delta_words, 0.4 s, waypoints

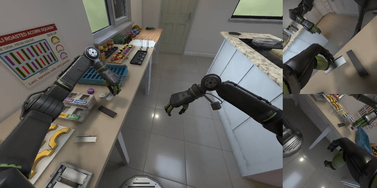R 178 448 319, 1 100 3, -100 1 -1, 42, tips 14 18 124, 24 75 125, 6 75 125, -10 40 66, -22 39 59. L -157 405 427, 1 100 -1, -90 1 44, 0, tips 15 -41 124, 24 -53 125, 7 -53 125, -10 -42 56, -22 -41 51. Base. Head 0 44. Camera 513, 0 70 72, 100 0 0

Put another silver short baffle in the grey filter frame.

R left 1 tipaway 0 close 1t500500500i500500500m500500500r500500500l501500499 L left 1 tipaway 0t502486495i499507497m499507497r500500500l501500501 B501492524
